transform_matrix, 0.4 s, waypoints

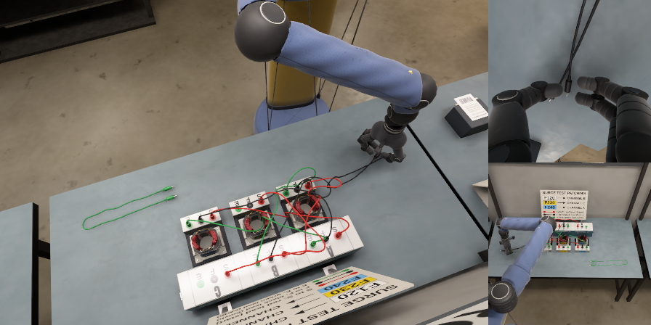R 699 80 30, -3 9 -100, -76 -65 -4, 21, tips 0 -22 158, 15 21 160, -15 21 160. Base. Camera 1163 -426 992, -46 2 -89, 14 99 -5
matrix: 0.647 -0.762 -0.026 0.699 -0.758 -0.647 0.087 0.080 -0.083 -0.037 -0.996 0.030; gripper: 0.021; thumb: 0.000 -0.022 0.158; index: 0.015 0.021 0.160; middle: -0.015 0.021 0.160
base: 0.000 0.000 0.000

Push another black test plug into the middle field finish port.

matrix: 0.654 -0.756 -0.028 0.701 -0.753 -0.654 0.079 0.081 -0.078 -0.031 -0.996 0.018; gripper: 0.017; thumb: 0.000 -0.019 0.157; index: 0.015 0.019 0.159; middle: -0.015 0.019 0.159
